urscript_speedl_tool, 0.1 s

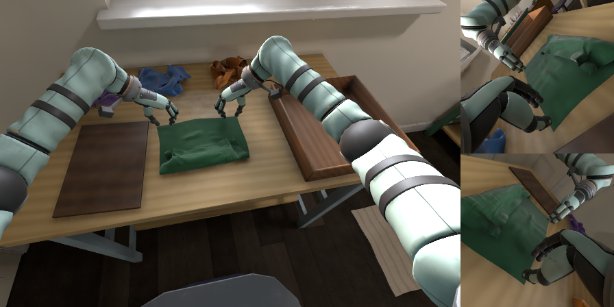R 22 460 439, -2 100 -1, -99 -2 -15, 26, tips 13 20 105, 17 59 106, 3 59 105. L -171 459 398, 3 100 1, -98 3 -21, 26, tips 12 -20 104, 18 -59 106, 4 -59 106. Base. Camera 488, 4 84 54, 100 -5 0

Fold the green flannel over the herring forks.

speedl(in_tool([-0.003, 0.000, 0.026, 0.00, 0.00, 0.00]), a=5) # right
rq_move(171) # right
set_thumb([0.000, 0.000, 0.000]) # right
set_index([0.000, 0.000, 0.000]) # right
set_middle([0.000, 0.000, 0.000]) # right
speedl(in_tool([0.002, 0.002, 0.025, 0.00, 0.00, 0.00]), a=5) # left
rq_move(171) # left
set_thumb([0.000, 0.000, 0.000]) # left
set_index([0.000, 0.000, 0.000]) # left
set_middle([0.000, 0.000, 0.000]) # left
set_base([0.000, 0.000, 0.00])
